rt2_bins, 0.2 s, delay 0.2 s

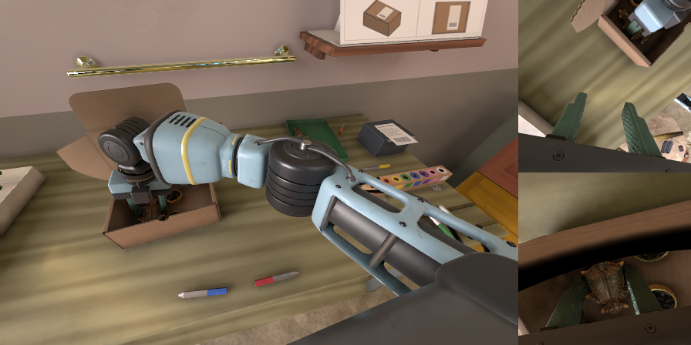R 564 164 22, 0 21 -98, 1 -98 -21, 48. L 540 329 213, 0 -17 -98, -86 -51 9, 45. Base. Head -17 46. Camera 226 -24 431, 67 -20 -72, -29 -96 0

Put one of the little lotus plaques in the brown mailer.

0 128 128 128 128 128 128 110 128 128 128 128 128 128 152 128 128 128 128 128
